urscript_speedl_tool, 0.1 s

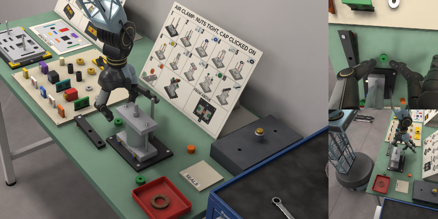R -110 929 1234, 0 100 0, 80 0 61, 33, tips 0 -30 176, 30 125 157, 0 27 178, -30 125 157. Base. Camera 981, 2 60 80, 100 -4 0

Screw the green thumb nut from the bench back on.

speedl(in_tool([0.000, 0.000, 0.041, 0.00, 0.00, 0.00]), a=5)
rq_move(198)
set_thumb([0.000, 0.000, 0.000])
set_index([0.000, 0.000, 0.000])
set_middle([0.000, 0.000, 0.000])
set_ring([0.000, 0.000, 0.000])
set_base([0.000, 0.000, 0.00])
